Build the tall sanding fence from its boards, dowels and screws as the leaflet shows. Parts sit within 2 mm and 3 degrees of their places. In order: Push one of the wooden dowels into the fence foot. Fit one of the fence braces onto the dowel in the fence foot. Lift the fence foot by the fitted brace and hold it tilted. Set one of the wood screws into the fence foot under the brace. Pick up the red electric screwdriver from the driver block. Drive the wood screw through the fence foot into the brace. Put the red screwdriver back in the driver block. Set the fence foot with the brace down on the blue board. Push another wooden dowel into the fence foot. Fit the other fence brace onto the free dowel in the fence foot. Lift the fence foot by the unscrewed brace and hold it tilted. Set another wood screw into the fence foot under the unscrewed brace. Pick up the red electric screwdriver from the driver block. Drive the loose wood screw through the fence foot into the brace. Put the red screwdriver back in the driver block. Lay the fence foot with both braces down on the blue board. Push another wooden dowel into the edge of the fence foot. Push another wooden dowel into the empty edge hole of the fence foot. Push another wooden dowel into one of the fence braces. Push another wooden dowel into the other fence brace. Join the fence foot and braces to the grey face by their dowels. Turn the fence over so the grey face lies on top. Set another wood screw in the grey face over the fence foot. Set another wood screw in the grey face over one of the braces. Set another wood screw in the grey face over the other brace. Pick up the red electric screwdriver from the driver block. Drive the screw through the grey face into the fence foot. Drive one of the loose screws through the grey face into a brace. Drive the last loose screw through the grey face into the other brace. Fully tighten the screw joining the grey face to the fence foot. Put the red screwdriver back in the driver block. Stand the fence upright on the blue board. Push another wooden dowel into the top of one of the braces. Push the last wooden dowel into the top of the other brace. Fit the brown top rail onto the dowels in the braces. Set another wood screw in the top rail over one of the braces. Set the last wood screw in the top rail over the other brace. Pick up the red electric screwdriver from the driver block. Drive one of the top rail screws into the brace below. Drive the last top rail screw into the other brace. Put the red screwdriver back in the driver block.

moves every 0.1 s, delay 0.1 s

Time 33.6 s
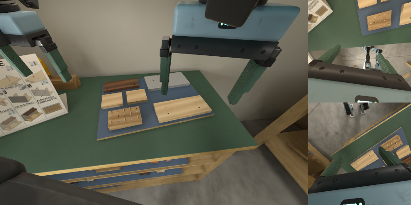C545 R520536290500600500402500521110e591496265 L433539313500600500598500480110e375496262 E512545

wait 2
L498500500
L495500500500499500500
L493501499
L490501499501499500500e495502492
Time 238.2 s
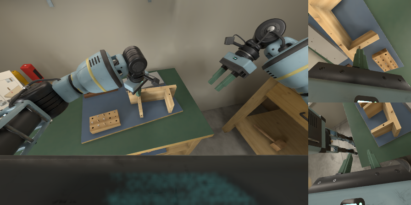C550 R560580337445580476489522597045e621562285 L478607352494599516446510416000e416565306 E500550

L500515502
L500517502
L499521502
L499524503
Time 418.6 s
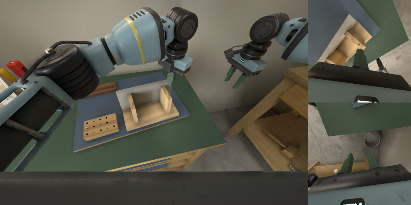C550 R586586347500600499468501595040e621526281 L516581343499600499577500436000e451538304 E500550

B491523445
B491523445
B492520454
B495513470
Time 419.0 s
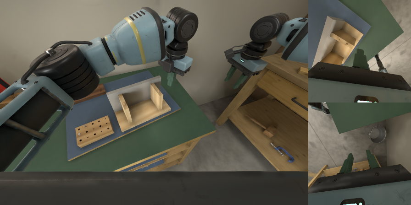C550 R586585347500600499468501595040e621526283 L516581343499600499576500436000e452539304 E500550

hold
hold
R502502501500500500500
hold
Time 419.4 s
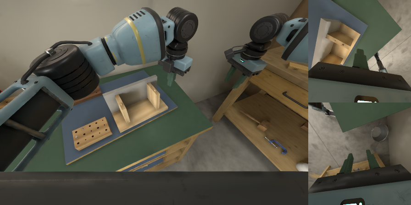C550 R586586347500600499468501595040e621526279 L516581343499600499577500436000e452539304 E500550

R499499499
hold
hold
hold
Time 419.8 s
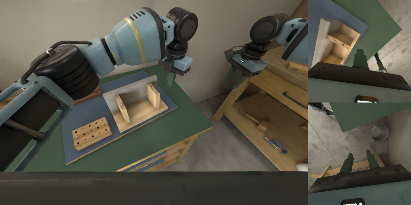C550 R586586347500600499468501595040e622526280 L516581343499600499576500436000e452539304 E500550

R500500500 L478501503500487500500
L455502506501474500510
L444502508501469499506
L446502508500470499512
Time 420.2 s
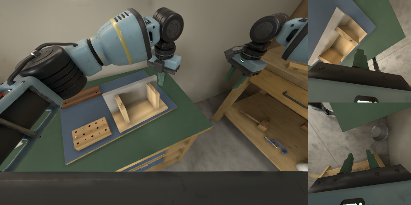C550 R586586347500600499468501595040e621526279 L504582345499600500590501456003e443540306 E500550

L448504507500470500500e455504497
L449506507500470500516e456503495
L448507507500470500500
L447509507500469500513
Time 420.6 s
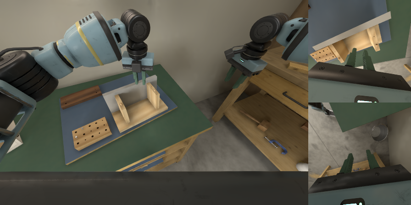C550 R586586347500600499468501595040e621526279 L481583348499600500600501500020e422542305 E500550

L448510508501470500500
L449512507500471500516
L449513507500471499500e466506486
L449512508501470499519
